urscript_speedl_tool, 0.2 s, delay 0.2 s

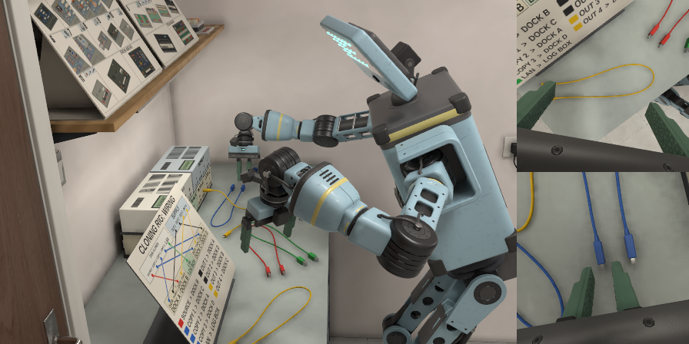R -95 861 2091, -7 94 -34, -98 0 20, 22. L -13 673 1256, -17 96 24, 83 0 56, 110. Base. Camera 900, -2 37 93, 100 5 0

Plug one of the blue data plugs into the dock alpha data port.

speedl(in_tool([-0.004, 0.000, 0.024, 0.00, 0.00, 0.00]), a=5) # right
rq_move(203) # right
speedl(in_tool([0.000, 0.000, 0.000, 0.00, 0.00, 0.00]), a=5) # left
rq_move(0) # left
set_base([0.000, 0.000, 0.00])
